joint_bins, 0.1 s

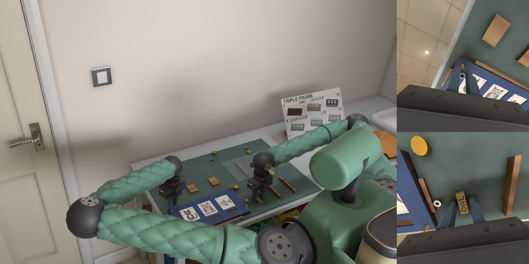R joints 89 42 -101 130 -98 82 -95, 553 -85 23, 0 0 -100, 6 -100 0, 31. L joints 112 59 -122 121 93 -73 72, 652 304 66, 0 0 -100, 25 -97 0, 14. Torso joints 505. Base. Camera -443 774 1188, 74 -40 -53, -47 -88 1

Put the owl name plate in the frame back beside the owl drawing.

128 128 128 128 128 128 128 72 128 128 128 128 128 128 128 22 128 128 128 128
